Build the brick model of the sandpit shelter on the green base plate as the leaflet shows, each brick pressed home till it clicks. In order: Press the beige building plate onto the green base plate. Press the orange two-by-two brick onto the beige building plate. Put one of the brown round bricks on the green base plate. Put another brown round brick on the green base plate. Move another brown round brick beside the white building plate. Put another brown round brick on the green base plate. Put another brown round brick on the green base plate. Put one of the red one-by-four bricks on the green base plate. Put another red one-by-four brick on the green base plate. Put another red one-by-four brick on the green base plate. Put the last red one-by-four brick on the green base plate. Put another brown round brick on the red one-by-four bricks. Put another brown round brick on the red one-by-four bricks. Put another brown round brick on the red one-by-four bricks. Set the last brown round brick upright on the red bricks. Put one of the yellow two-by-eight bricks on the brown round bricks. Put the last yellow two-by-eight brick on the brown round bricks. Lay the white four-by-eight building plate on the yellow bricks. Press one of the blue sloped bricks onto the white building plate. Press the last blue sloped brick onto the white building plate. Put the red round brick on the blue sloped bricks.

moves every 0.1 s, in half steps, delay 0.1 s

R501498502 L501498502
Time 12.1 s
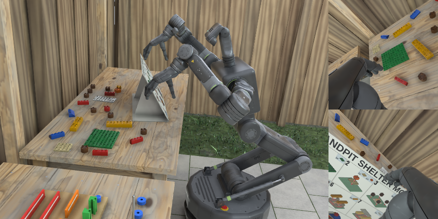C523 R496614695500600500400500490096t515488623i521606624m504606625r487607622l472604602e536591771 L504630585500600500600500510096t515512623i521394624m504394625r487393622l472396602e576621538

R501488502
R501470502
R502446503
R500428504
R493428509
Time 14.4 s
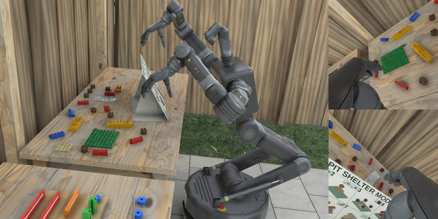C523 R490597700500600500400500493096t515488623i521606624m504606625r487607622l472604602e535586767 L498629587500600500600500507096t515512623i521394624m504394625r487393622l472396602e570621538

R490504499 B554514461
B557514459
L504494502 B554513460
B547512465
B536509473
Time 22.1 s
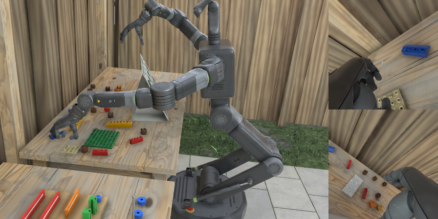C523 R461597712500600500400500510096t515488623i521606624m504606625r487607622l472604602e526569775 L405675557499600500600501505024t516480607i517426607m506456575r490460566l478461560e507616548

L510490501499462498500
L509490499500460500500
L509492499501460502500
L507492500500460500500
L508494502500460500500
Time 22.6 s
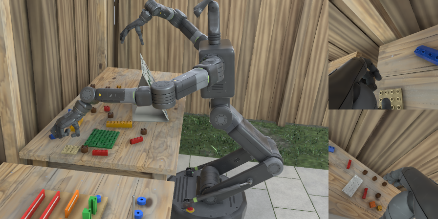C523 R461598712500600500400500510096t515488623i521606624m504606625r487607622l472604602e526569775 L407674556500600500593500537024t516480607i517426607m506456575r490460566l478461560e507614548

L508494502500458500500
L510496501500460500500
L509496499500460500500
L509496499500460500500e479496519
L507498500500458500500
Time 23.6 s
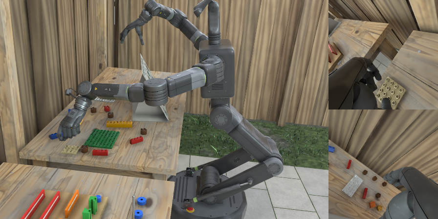C523 R461598712500600500400500510096t515488623i521606624m504606625r487607622l472604602e526569775 L410674556500600500548500588024t516480607i517426607m506456575r490460566l478461560e500615556

L509504499500460500500
L510504501500460500500
L510504501500462500500
L507506500500466500500
L505508501500474500500
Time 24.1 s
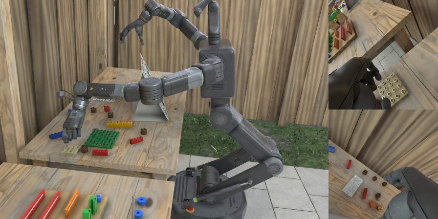C523 R461598712500600500400500510096t515488623i521606624m504606625r487607622l472604602e526569775 L412676556500600501517499599024t516480607i517426607m506456575r490460566l478461560e495616563

L505512501500480500500
L504508500
hold
hold
hold
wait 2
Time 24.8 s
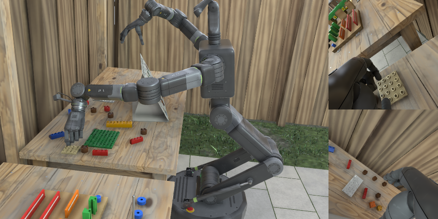C523 R461598712500600500400500510096t515488623i521606624m504606625r487607622l472604602e526569775 L413678555500600501506499600024t516480607i517426607m506456575r490460566l478461560e492618567

L503494501
hold
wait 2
L503512501e494500506
L503528501
L501532502
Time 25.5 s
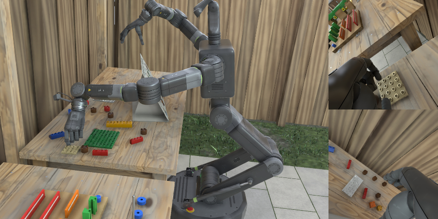C523 R461598712500600500400500510096t515488623i521606624m504606625r487607622l472604602e526569775 L413678555500600501506499600024t516480607i517426607m506456575r490460566l478461560e492618567

L501526502
L502522499
L503522501
L503512501
Li500500501
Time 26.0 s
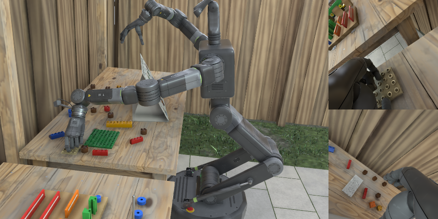C523 R461597712500600500400500510096t515488623i521606624m504606625r487607622l472604602e526569775 L413685555500600500506500600023t516480607i517427606m506456575r490460566l478461560e492620569

hold
L502508503i499500502
hold
L504508502502500499500i499499503
Lt501495500i500504502
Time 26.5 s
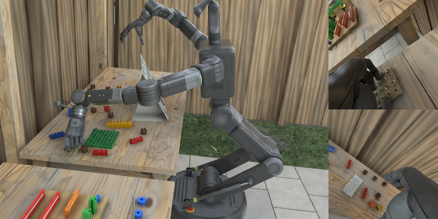C523 R461598712500600500400500510096t515488623i521606624m504606625r487607622l472604602e526569775 L413685555499600500505501600023t516480607i517427606m506456575r490460566l478461560e492621569

hold
hold
Lt500501500i500501500m500500499
Lt500498499i500503499m500500498r500500499l501499499
Lt500496498i501505498m500500497r500500497l501500497
Lt500495499i501506499m500500497l501500497
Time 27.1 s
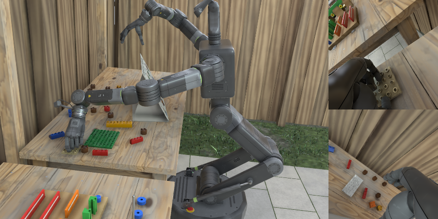C523 R461598712500600500400500510096t515488623i521606624m504606625r487607622l472604602e526569775 L413686555500600500505500600020t517477606i517429607m506456573r490460565l479461559e492621569

Lt501494499m500500497r500500497l501500497
L502500503m500500497r500500497l501500497
L502494503m500500497
L502480503i501507498m500500497r500500497l500500498
L503464501
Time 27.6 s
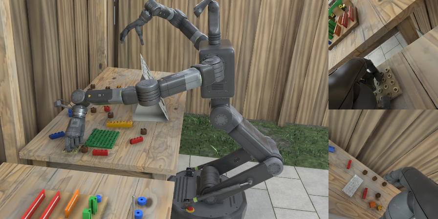C523 R461598712500600500400500510096t515488623i521606624m504606625r487607622l472604602e526569775 L413685555500600500506500600019t517477607i517429607m506456568r490460561l479461555e492621569

L512448509m500500497r500499497l500499498
L527438526
L545440545500502500500m500500497l500499498
L559450560e524478458
L571466572499502498500m500499498r499499499l500499499
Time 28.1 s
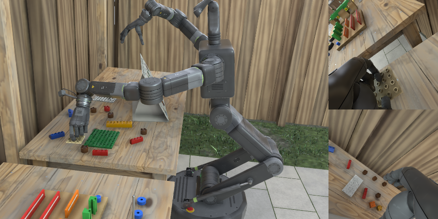C523 R461597712500600500400500510096t515488623i521606624m504606625r487607622l472604602e526569775 L418673561499600500506500600019t517477607i517430607m506456564r490459557l479460552e495616563

L575478576499502498500
L576492578501504497500
L576508578502504499500r500498499l500499500
L569526569
L553538554
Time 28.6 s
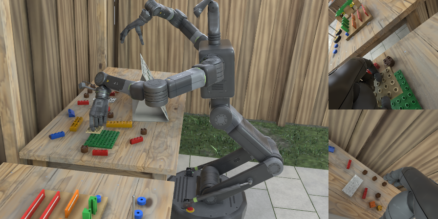C523 R461597712500600500400500510096t515488623i521606624m504606625r487607622l472604602e526569775 L436671579499600500509500600020t517477607i517430607m506455563r490458556l478458551e500616556

L534542533e500516507
L517536518
L507524508
hold
L501502502500502500500
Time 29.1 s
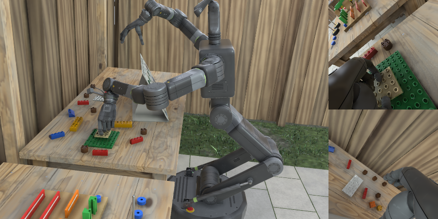C523 R461598712500600500400500510096t515488623i521606624m504606625r487607622l472604602e526568775 L442680585500600500509500600020t517477607i517430607m506455563r490457556l478458551e500620556

hold
L502496499
L502498499
L501504497498504501500
L501512497499508503500
L502514499
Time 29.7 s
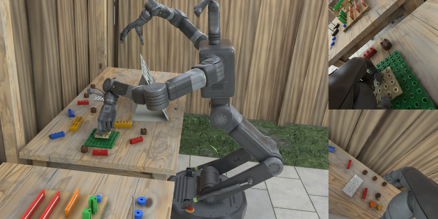C523 R461598712500600500400500510096t515488623i521606624m504606625r487607622l472604602e526569775 L442680585500600500510500599020t517477607i517430607m506455563r490457556l478458551e500620556

L502510499
L501506502
L501508502
L501510502
L503514501
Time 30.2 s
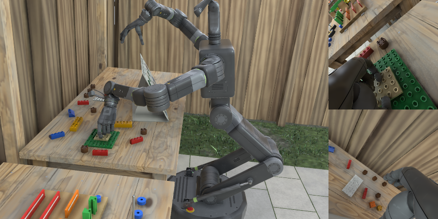C523 R461598712500600500400500510096t515488623i521606624m504606625r487607622l472604602e526569775 L441683584499600500513500599020t517477607i517430607m506455563r490457556l478458551e501621556

L503522501
L502528499
L502530499
L502532499499502498500
L502532499496502498500
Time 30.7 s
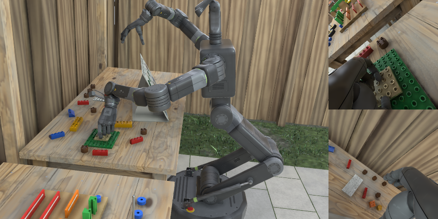C523 R462597712500600500400500510096t515488623i521606624m504606625r487607622l472604602e526569775 L441684585497600499513501599020t517477605i517429606m506455563r490457556l478458551e501622556

L502532499493502497500
L501532497505500497500
L500530496519502496500
L500530496525502495500
L501530497518502494500
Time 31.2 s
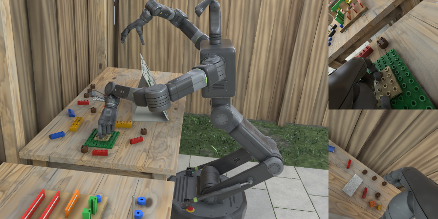C523 R462598712500600500400500510096t515488623i521606624m504606625r487607622l472604602e526569775 L441684585497600501513500599020t517477605i517429605m506455563r490457556l478458551e502622556

L502526499501500497500
L501524502487502498500
L501524502489502497500
hold
hold
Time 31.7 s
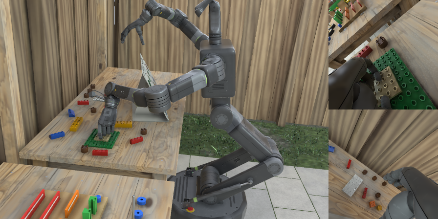C523 R462598712500600500400500510096t515488623i521606624m504606625r487607622l472604602e526569775 L441684585497600500513501599020t517476604i517428606m506455563r490457556l478458551e501622556

L501510497t501496500i501506499
L501498497t500499500i500502500e497492499
L501494497t500501500i500499500
L502492499
L503484501
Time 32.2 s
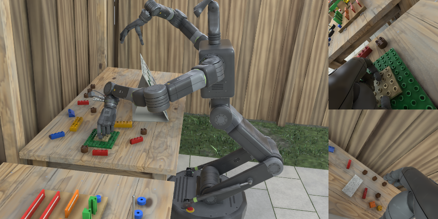C523 R461598712500600500401500510096t515488623i521606624m504606625r487607622l472604602e526569775 L441684584499600500514500599020t517477605i517428606m506455563r490457556l478458551e501621556

L503478501t500501500m500500502r500501501l500501501
L503484501m500501503r500501502l500501502
Lt500502501i500500501m500500506r500501504l500501502
Lm500500506r500501503l501502503
Lt500501501i500499501m500500506r500501506l501502504
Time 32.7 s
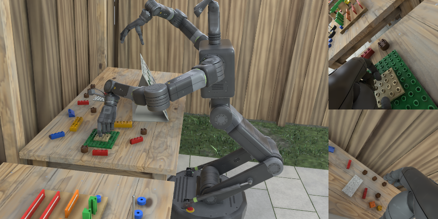C523 R461597712500600500400500510096t515488623i521606624m504606625r487607622l472604602e526569775 L441681584499600500514500599022t517479605i517427607m506456568r490458559l478459553e501620555

Lm500501505r500501505l501500502
Lr500501505l500500502
Lt500498500i500503500m500500502l500500503
L501496502t500495500i500505500
L502496503500498500500
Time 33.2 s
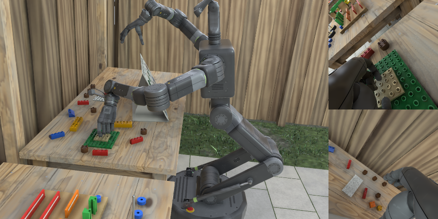C523 R461597712500600500400500510096t515488623i521606624m504606625r487607622l472604602e526569775 L441681584499600500514500599021t517478606i517428607m506456574r490460566l478461558e501620555

L501496506i500505500
L501498506499496498500i500505500
L501498506t501499500i501505500
L503496505t501498500i501505500
L503496505500498500500t501497500i501505500
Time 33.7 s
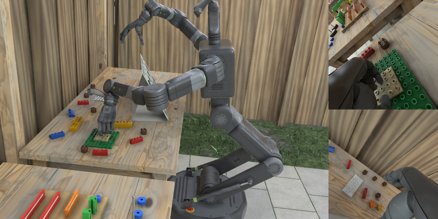C523 R461598712500600500400500510096t515488623i521606624m504606625r487607622l472604602e526569775 L441681586499600500512500599013t517474606i518436607m506456574r490460566l478461559e500621557

L503496505t500496500i500505500
L503498505502498499500t500496500i500505500
L503498505t500496500i500505500
L502506503500498500500t500496500i501505500
L501514502t500496500i501505500
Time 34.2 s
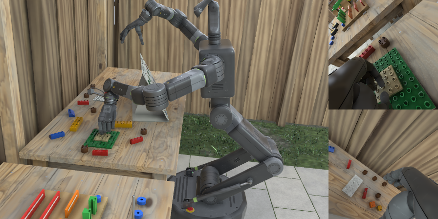C523 R461598712500600500400500510096t515488623i521606624m504606625r487607622l472604602e526569775 L442681587500600501510499599003t518468606i519443608m506456574r490460566l478461559e500621557

L500522500t500496500i501505500
L500522500t500497500
L504526502t500497500
L504530502t500497501
L505530504
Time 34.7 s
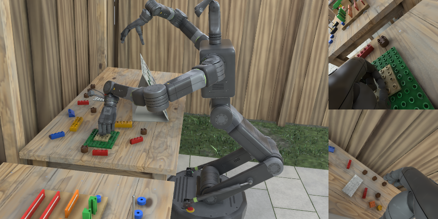C523 R462597712500600500400500510096t515488623i521606624m504606625r487607622l472604602e526569775 L441683586498600500509500600000t518462605i520450605m506456574r490460566l478461559e500622558

L504526502t500497502
L504514502
L503498501
L503484501t500498502
L503474493t500500501i499499501e500482493
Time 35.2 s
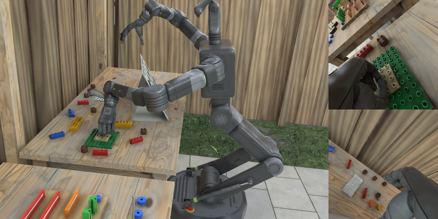C523 R461598712500600500401500510096t515488623i521606624m504606625r487607622l472604602e526569775 L441683587499600500510500600000t518460606i520449607m506456574r490460566l478461559e500622558

L504476460t500497498i500503498m500500499r500500499
L505486430t501493496i501507496m500500497r500500497l501500498
L504506440t501492495i502508496
L502518471m500500497r500500497l501499497
L501526497m500500497r500500497
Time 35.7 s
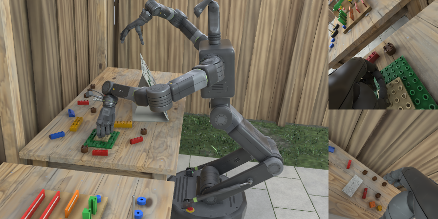C523 R461597712500600500400500510096t515488623i521606624m504606625r487607622l472604602e526569775 L442681577500600500510500600000t517459606i522450607m506456571r490460563l479461557e504619552

L501526502t501492496m500500497r500500497l500500498
L502524503t501494497i497503498m500500497r500500497l500500498
L503528501t502493497i497504498m500500497r500500497l500500498
L504528500i498505498m500500497r500499497l500499498
L510526497i500507498m500500497l500499498
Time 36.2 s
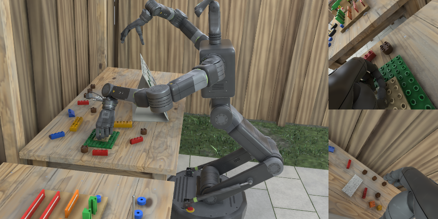C523 R461597712500600500401500510096t515488623i521606624m504606625r487607622l472604602e526569775 L440683577497600500510500599000t515459604i520450606m506456566r490460559l479460554e504621553

L511514496m500500497r500499498l500499498
L510500497m500499498r500499499
L506484499l500499499
L504470500r499498499e500482496
L503452501
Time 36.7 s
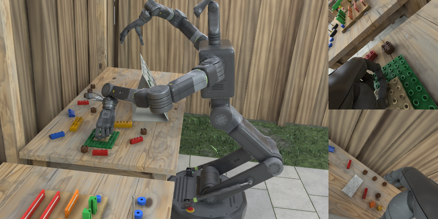C523 R461598712500600500400500510096t515488623i521606624m504606625r487607622l472604602e526569775 L441682577500600500510500600000t516459606i522451607m506455563r490459557l478458551e504621552

L504444502i498505497
L504458502
Li500506496
Lt503492496
hold
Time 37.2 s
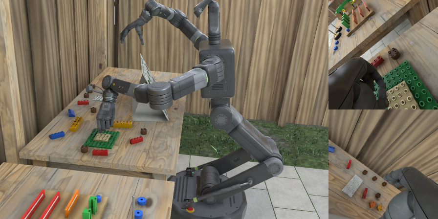C523 R461597712500600500400500510096t515488623i521606624m504606625r487607622l472604602e526569775 L442674577500600500510500600000t516459606i520450608m506455563r490457556l478458551e504617551

Lt502496498i500503498m500499498r500499498l500500499
Lt502498499i500501499m500500501r500500501l501501501
Lm500501503r500501503l501501502
L507504508m500501504r500501504l501501503
L514516520i500501499m500501503
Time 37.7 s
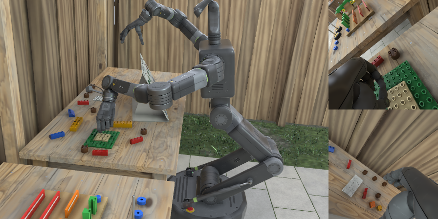C523 R461597712500600500400500510096t515488623i521606624m504606625r487607622l472604602e526569775 L442674577500600500510500600000t517460606i520449608m506456565r490458558l478459552e504617551

L520528530t501498499m500500502r500500502l500501502
L523534535m500500502
L519530528
L511524514t501499498l501500500
L505522504
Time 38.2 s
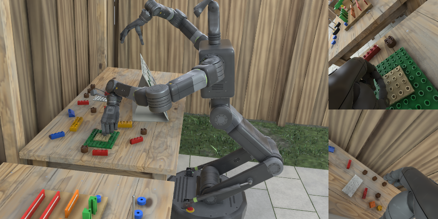C523 R461598712500600500400500510096t515488623i521606624m504606625r487607622l472604602e526569775 L446681583500600500510500600000t517460606i519448608m507456568r490458560l478460555e503620553

L503524501
L503526501
L503528501t501497499i501502499
L503530501t501493499i501505499
Lt502492498i501507498m500500498r500500498l500499498
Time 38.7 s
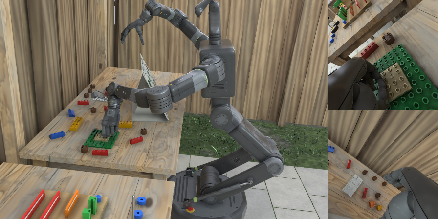C523 R462597712500600500400500510096t515488623i521606624m504606625r487607622l472604602e526569775 L446684583499600500510500600000t517460603i520449605m507456568r490458560l479460555e503622554

L502520499m500500497r500499497
L502504499l500499498e497492499
L499488498t501492499m500500497r500499498l500499498
L500476500i499507498m500499498
L502460499m500499498
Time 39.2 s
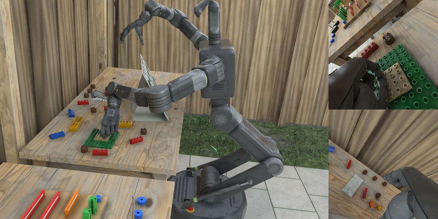C523 R461598712500600500400500510096t515488623i521606624m504606625r487607622l472604602e526569775 L446683583500600500510500600000t517459605i522450607m507456564r490457557l478458552e503621554

L504442500t502492496r500500499
L504446500
L503470501
hold
hold
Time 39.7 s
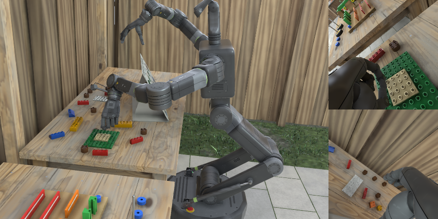C523 R461597712500600500400500510096t515488623i521606624m504606625r487607622l472604602e526569775 L446674583500600500510500600000t517459606i521450607m507455563r490457556l478458551e503618552

Lt502494497i499505497m500500499r499499499l500500499
Lt501499499i499501499 B500499501
L503496501m500501502r500501501l501501501 B499495511
Li500501499m500501504r500501503l501501503 B498488528
Li500501499m500501504r500501504l501501503 B497480546
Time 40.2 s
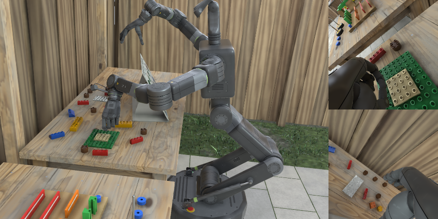C523 R460598710500600500400500508096t515488623i521606624m504606625r487607622l472604602e526569775 L448674582500600500508500600000t517460606i520449607m507456563r490458556l478459551e504618552

Lm500500503r500501503l501501502 B496475557
Lt501499499m500500502l500501502 B496475558
B497479550
B498486533
Ll501500500
